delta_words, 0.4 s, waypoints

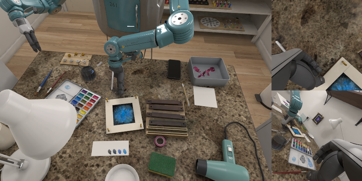R -478 499 640, 18 94 -29, 51 -34 -79, 34, tips 15 23 124, 21 71 126, 5 71 125. L -74 635 472, 5 59 -81, 4 -81 -59, 12, tips 15 -34 124, 21 -60 125, 5 -61 125. Base. Camera 672, 0 80 60, 100 0 0

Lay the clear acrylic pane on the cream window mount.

R right 0 open 1t499499501i500500500m500500500 L right 8 up 45 tipaway 1 ccw 5 tipleft 5 open 1t500500500i500499500m500499500 B500500500
